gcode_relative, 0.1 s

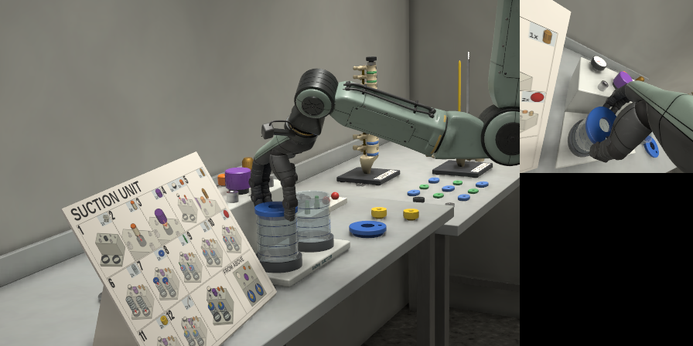R 535 38 140, 1 0 -100, 77 -64 1, 77, tips 20 7 149, 31 103 150, 8 103 150, -13 51 67. Base. Camera -27 1564 568, 35 -91 -22, -93 -35 -4

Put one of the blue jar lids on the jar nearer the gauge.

G91 G1 X0.2 Y-0.2 Z1.1 A0.0 B0.0 C0.0 S79.4
M100 (index) -0.3 1.1 0.0
